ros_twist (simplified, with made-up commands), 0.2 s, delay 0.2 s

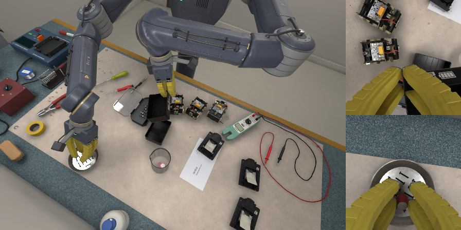R 884 -99 29, 47 -1 -88, -1 -100 0, 14. L 570 101 171, -2 24 -97, 92 39 8, 0. Camera 926 233 660, -49 -14 -86, -42 91 8

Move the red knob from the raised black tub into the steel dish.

right_twist: {linear: {x: 0.001, y: 0.003, z: -0.002}, angular: {x: 0.00, y: 0.00, z: 0.00}}
right_gripper: {position: 0.029}
left_twist: {linear: {x: 0.000, y: 0.000, z: 0.000}, angular: {x: 0.00, y: 0.00, z: 0.00}}
left_gripper: {position: 0.000}
